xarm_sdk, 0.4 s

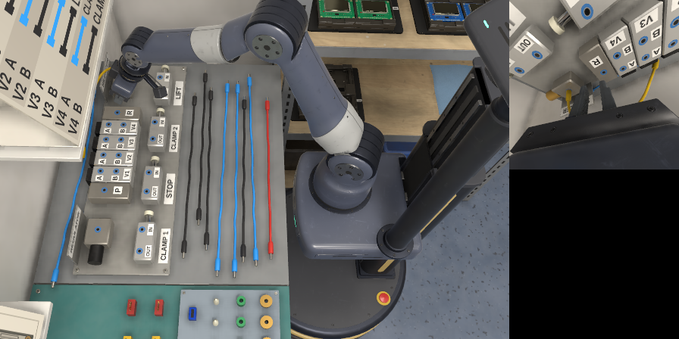R 628 -202 94, 40 -12 -91, 28 96 0, 23. Base. Camera 327 546 1073, -4 -48 -88, -100 0 4
arm.set_servo_cartesian([628.3, -201.5, 93.9, 179.9, 24.7, 163.6])
arm.set_gripper_position(179)
base.move(0.0, 0.0, 0.0)

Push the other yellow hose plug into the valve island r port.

arm.set_servo_cartesian([654.9, -132.4, 95.7, 178.5, 19.1, 138.8])
